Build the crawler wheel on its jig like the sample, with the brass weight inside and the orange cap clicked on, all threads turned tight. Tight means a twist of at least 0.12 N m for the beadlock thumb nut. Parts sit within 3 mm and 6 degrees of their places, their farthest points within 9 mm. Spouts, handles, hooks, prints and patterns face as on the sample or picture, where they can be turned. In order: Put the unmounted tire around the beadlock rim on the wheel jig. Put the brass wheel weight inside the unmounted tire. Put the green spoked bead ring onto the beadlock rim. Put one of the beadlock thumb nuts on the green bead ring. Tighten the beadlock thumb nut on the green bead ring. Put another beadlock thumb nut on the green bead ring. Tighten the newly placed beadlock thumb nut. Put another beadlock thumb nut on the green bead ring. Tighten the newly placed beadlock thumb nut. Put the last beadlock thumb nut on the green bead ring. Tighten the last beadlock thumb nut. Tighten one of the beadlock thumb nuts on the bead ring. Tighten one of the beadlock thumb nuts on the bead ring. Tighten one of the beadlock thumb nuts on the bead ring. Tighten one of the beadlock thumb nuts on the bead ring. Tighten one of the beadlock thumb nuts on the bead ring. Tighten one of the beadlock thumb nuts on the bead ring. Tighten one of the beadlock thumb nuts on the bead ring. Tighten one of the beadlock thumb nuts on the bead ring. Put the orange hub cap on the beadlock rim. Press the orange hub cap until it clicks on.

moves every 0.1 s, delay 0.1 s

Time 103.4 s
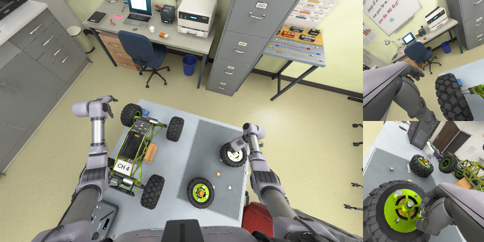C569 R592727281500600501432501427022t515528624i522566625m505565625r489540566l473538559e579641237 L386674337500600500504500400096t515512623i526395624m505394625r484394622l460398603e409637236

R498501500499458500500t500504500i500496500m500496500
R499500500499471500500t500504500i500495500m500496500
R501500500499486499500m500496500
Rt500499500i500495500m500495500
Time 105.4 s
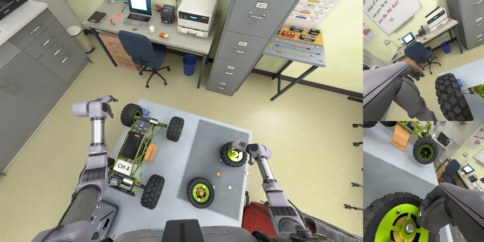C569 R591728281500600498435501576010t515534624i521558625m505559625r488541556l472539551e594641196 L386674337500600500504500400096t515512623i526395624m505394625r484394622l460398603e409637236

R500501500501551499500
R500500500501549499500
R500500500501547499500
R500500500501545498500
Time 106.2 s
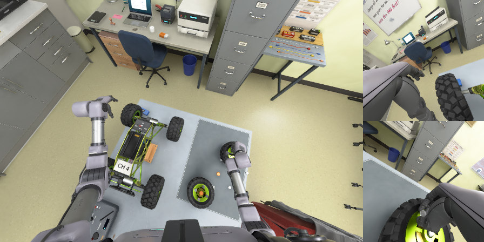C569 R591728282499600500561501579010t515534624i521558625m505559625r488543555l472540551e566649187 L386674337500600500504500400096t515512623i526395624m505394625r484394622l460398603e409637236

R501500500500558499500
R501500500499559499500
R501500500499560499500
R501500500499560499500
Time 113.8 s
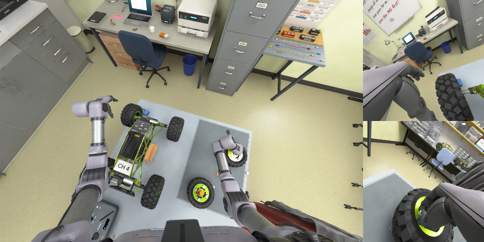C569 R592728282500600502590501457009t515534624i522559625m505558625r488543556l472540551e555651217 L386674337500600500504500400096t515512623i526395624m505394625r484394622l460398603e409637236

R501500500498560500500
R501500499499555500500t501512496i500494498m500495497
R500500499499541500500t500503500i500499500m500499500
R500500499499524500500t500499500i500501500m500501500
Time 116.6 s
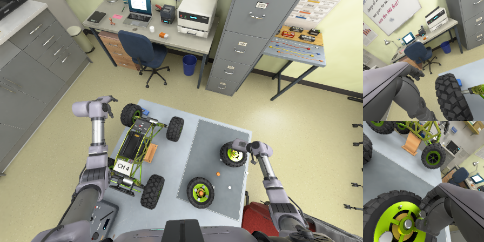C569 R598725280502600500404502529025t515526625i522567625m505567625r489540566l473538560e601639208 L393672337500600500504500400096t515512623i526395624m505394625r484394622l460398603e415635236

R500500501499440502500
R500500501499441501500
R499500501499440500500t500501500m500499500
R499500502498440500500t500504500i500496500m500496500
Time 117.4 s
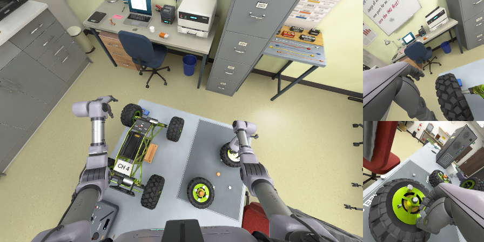C569 R592728281500600501464501407016t515530624i522562625m505561625r489540566l473538560e572642241 L386674337500600500504500400096t515512623i526395624m505394625r484394622l460398603e409637236

R499500501499493500500i500495500m500495500
Ri500499500m500497500
R500500501t500508499i500498499m500498499l500500499
Rt501514497i500495498m500495497r500500497l500500498
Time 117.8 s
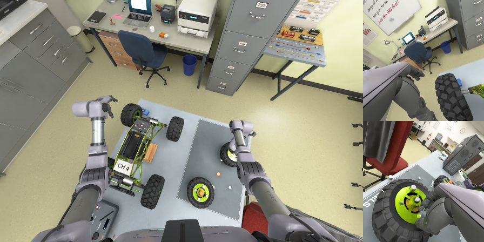C569 R592728281500600500470500405014t515530624i522559626m505558626r489540566l473538559e571641242 L386674337500600500504500400096t515512623i526395624m505394625r484394622l460398603e409637236

R500500501500507499500t502521493i499490496m500491495l500500497
R500500500500516499500t502523491i499487495m500489494r500500497
R501500500500532500500r500500497l500500498
R501500499500547500500t502522491i499486495m500488494l500500498
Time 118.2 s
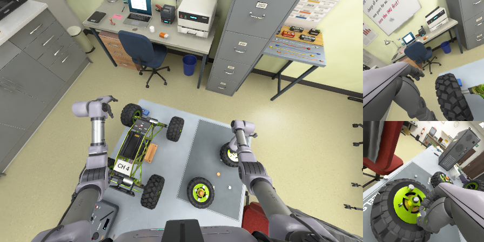C569 R592728282501600500448500414009t515534624i521559625m505557625r489540562l473538556e575641242 L386674337500600500504500400096t515512623i526395624m505394625r484394622l460398603e409637236

R501500499501556500500t502522492r500500497l500500498
R500500499501558500500r500500497l500500498
R500500499501560501500
R500500499501560501500i499487495m500489495r500501497l500501498
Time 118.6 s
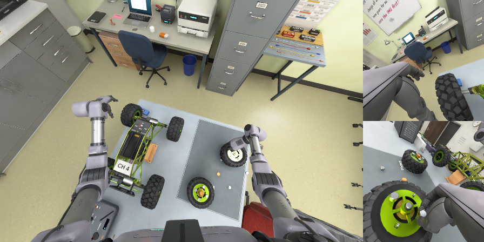C569 R592728281501600500403501477009t515533624i521558625m505557625r489540559l473538554e588642226 L386674337500600500504500400096t515512623i526395624m505394625r484394622l460398603e409637236

R500500499501560501500
R500500499501560501500
R500500499501559500500r500501499l500501498
R499501499501559500500
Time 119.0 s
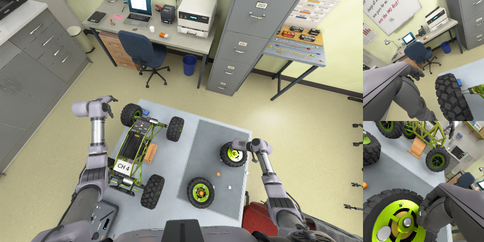C569 R592728281501600499417501556009t515534624i521558625m505557625r488541557l473539552e595641202 L386674337500600500504500400096t515512623i526395624m505394625r484394622l460398603e409637236

R499501499501557500500
R500500499501552500500
R499500500501548499500
R500501500501546499500
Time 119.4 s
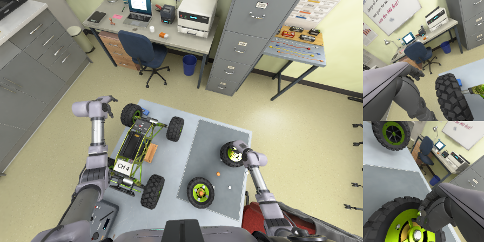C569 R592728282500600499477501597009t515534624i521558625m505557625r488542556l472539551e586643188 L386674337500600500504500400096t515512623i526395624m505394625r484394622l460398603e409637236

R499500500501546499500
R499500500501538499500
R499500500501530499500
R500500500500518499500
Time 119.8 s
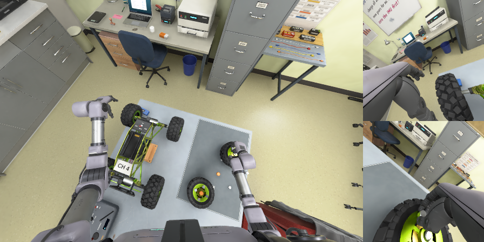C569 R591728282499600500531500595009t514533624i521558625m505557625r488542556l472539551e573647185 L386674337500600500504500400096t515512623i526395624m505394625r484394622l460398603e409637236

hold
R500500500
Rt504523491r500501499l500501500
hold
R500500500500506500500
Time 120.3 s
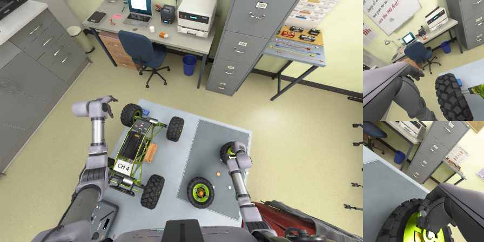C569 R591728282500600500537500593009t514533624i521558625m505557625r488543556l472540551e571647186 L386674337500600500504500400096t515512623i526395624m505394625r484394622l460398603e409637236

R499500500500514500500
R499500501500522500500
R499500501500527500500
R499500501500527500500
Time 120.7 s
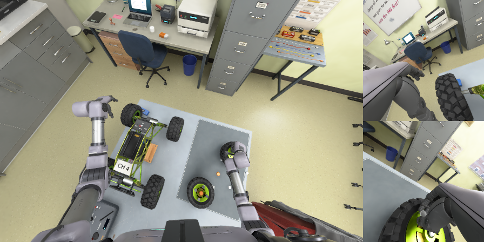C569 R591728282500600500556500583009t514533624i521558625m505558625r488543555l472540551e566649188 L386674337500600500504500400096t515512623i526395624m505394625r484394622l460398603e409637236

R500500500500524500500
R500500500500516500500
hold
R499500500500502500500t506523491
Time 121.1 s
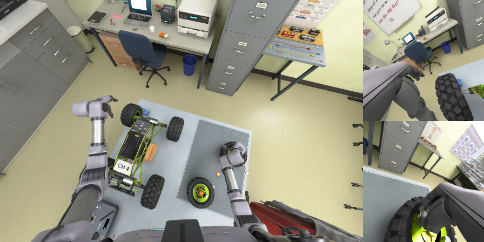C569 R591728282500600500577500564010t513533624i521558625m505558625r488543555l472540551e562650191 L386674337500600500504500400096t515512623i526395624m505394625r484394622l460398603e409637236

hold
hold
R500500500500508500500
R500500500500517500500
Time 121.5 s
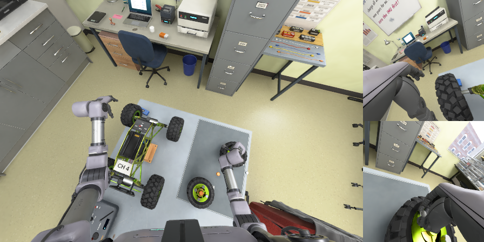C569 R597726281500600500578500563010t514533624i521558625m505558625r488543555l472540551e568648191 L393672337500600500504500400096t515512623i526395624m505394625r484394622l460398603e415635236

R500500501500524500500
R500500500499527500500
R500500500499526500500
R499500500500523500500t507524491
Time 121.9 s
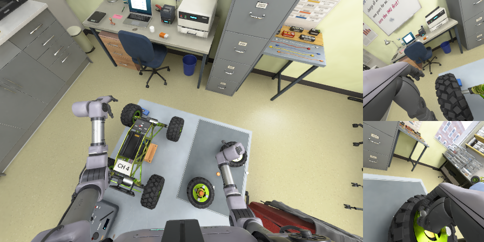C569 R591728282500600500594500533010t514533624i521558625m505559625r488543555l472540551e557651199 L386674337500600500504500400096t515512623i526395624m505394625r484394622l460398603e409637236

R500500499500514500500
hold
hold
R499500499499493500500t505518494i499492497m500489496
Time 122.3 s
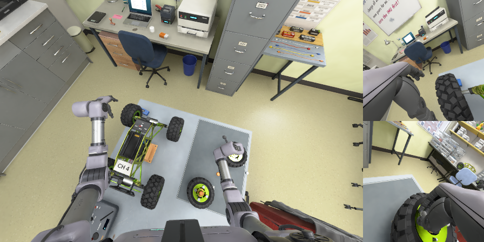C569 R592728282500600501598500517009t514534624i521557625m505559626r488543555l472540551e556652201 L386674337500600500504500400096t515512623i526395624m505394625r484394622l460398603e409637236

R499500499499487500500t502506498i500497499m500496498
R500500499500490500500t500499500i500501500m500500499
Rm500501500
R500500499500499500500t500499500m500501500
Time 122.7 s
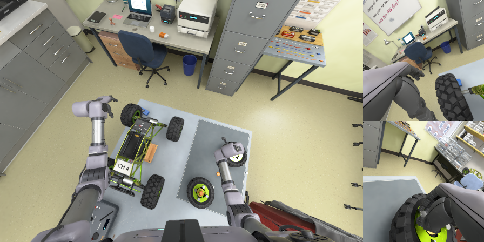C569 R598726282500600500596500529013t515532624i521559625m505560626r488543555l472540551e563650198 L393672337500600500504500400096t515512623i526395624m505394625r484394622l460398603e415635236

Ri500501500m500501500
Rt500497500i500502500m500503500
Rt500496500i500504500m500504500
R500500500i500504499
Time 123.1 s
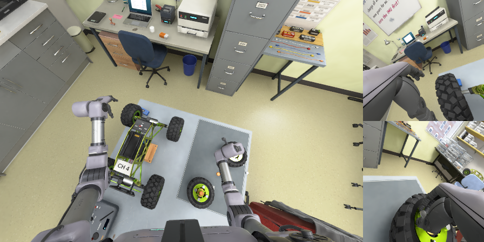C569 R591728282500600500596500529018t514529624i522561625m505563626r488543555l472540551e557651199 L386674337500600500504500400096t515512623i526395624m505394625r484394622l460398603e409637236

R500499500t500499500i500502500r500500501
R500495501500499500500t500501500i500502500r500498505l500499504
R500490499500496500500t500499500i500504500m500503499r500499505l501497505
R500485496500489500500t500495500i501507500m500506499r500499505l501498506
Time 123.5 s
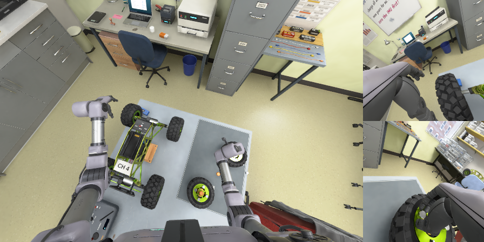C569 R591726282500600500595500531022t515528624i522565625m505566626r488542559l473539554e558651197 L386674337500600500504500400096t515512623i526395624m505394625r484394622l460398603e409637236

R500483489500479500500r500499505l500499504
R499487480500468500500r500499505l500500503
R498493471500460500500r500499504l500500502
R498497465500456500500
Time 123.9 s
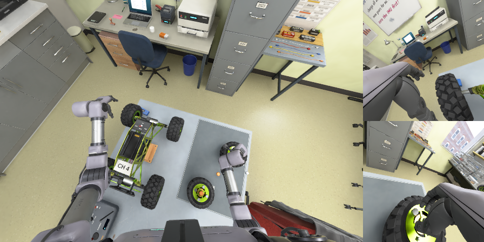C569 R591721275500600500575500566033t514523624i523571625m505571625r489541565l473538559e564648181 L386674337500600500504500400096t515512623i526395624m505394625r484394622l460398603e409637236

R498499463500454501500
R498500462500453501500
R498500463501454501500
R498502462501454501500
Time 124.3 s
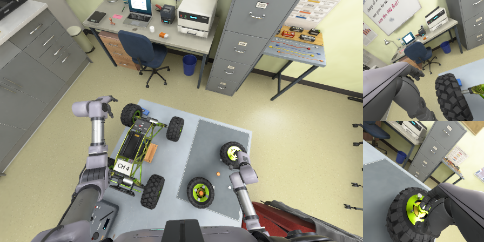C569 R590720260501600500520500598033t514523624i523571625m505571625r489540566l473538559e578637164 L386674337500600500504500400096t515512623i526395624m505394625r484394622l460398603e409637236

R498504463500455501500
R499506463500455500500
R498508464500457501500
R498513463499463501500
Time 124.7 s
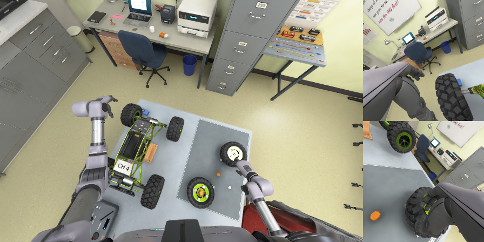C569 R589723245501600501459500591033t514523624i523571625m505571625r489540566l473538559e596625160 L386674337500600500504500400096t515512623i526395624m505394625r484394622l460398603e409637236

R498518460499469501500
R497523456499481501500
R497525454499491501500
R497527453499497501500
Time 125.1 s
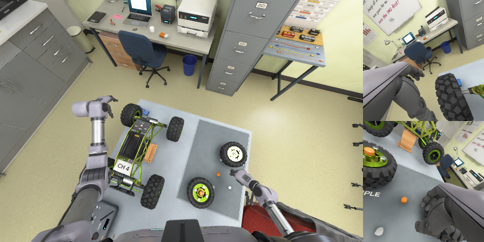C569 R588731228501600500433500575033t514523624i523571625m505571625r489540566l473538559e601621159 L386674337500600500504500400096t515512623i526395624m505394625r484394622l460398603e409637236

R498524459
R499518470
R499512481
R499505492
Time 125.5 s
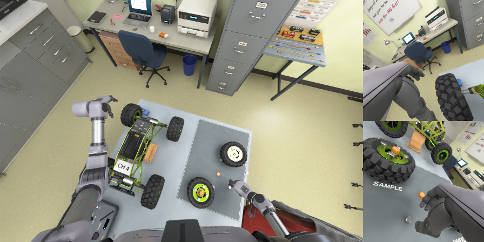C569 R587739215500600500433500574033t514523624i523571625m505571625r489540566l473538559e599621157 L386674337500600500504500400096t515512623i526395624m505394625r484394622l460398603e409637236

R500502497
hold
hold
hold
